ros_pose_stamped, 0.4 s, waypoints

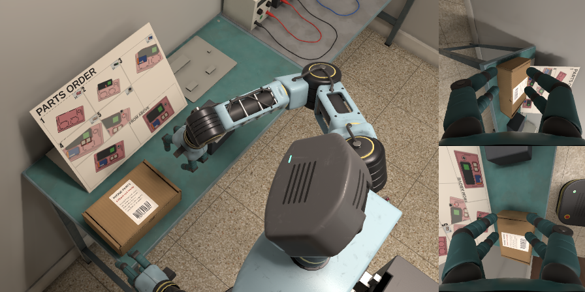R 456 -142 188, 34 -2 -94, -94 4 -34, 45, tips 19 -31 131, 19 31 131, -19 31 131, -19 -31 131. L 357 145 118, 82 -3 -57, 57 -3 82, 45, tips 19 31 131, 19 -30 131, -19 -30 131, -19 30 131. Base. Camera 43 306 1247, 28 -43 -86, -77 -64 6
right_pose: {position: {x: 0.4559, y: -0.1417, z: 0.1877}, orientation: {x: -0.680, y: 0.713, z: -0.126, w: 0.120}}
right_gripper: {position: 0.0454}
right_thumb: {thumb_x: 0.0186, thumb_y: -0.0306, thumb_z: 0.1312}
right_index: {index_x: 0.0186, index_y: 0.0310, index_z: 0.1314}
right_middle: {middle_x: -0.0186, middle_y: 0.0309, middle_z: 0.1311}
right_ring: {ring_x: -0.0186, ring_y: -0.0313, ring_z: 0.1315}
left_pose: {position: {x: 0.3573, y: 0.1447, z: 0.1180}, orientation: {x: 0.641, y: 0.614, z: 0.320, w: 0.332}}
left_gripper: {position: 0.0449}
left_thumb: {thumb_x: 0.0188, thumb_y: 0.0306, thumb_z: 0.1313}
left_index: {index_x: 0.0186, index_y: -0.0304, index_z: 0.1313}
left_middle: {middle_x: -0.0186, middle_y: -0.0305, middle_z: 0.1311}
left_ring: {ring_x: -0.0186, ring_y: 0.0304, ring_z: 0.1309}
base: {forward: 0.0000, left: 0.0000, turn_left: 0.000}

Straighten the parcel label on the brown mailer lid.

finished: true
